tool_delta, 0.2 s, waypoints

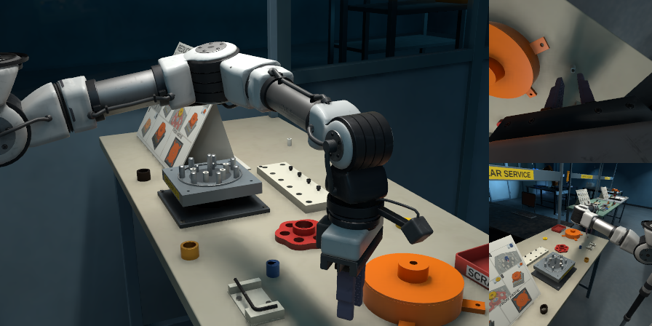R 128 434 672, -1 100 1, -47 0 -88, 26. Base. Camera 490, -1 33 94, 100 3 0

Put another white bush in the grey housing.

R508505503500501500500 B500500500
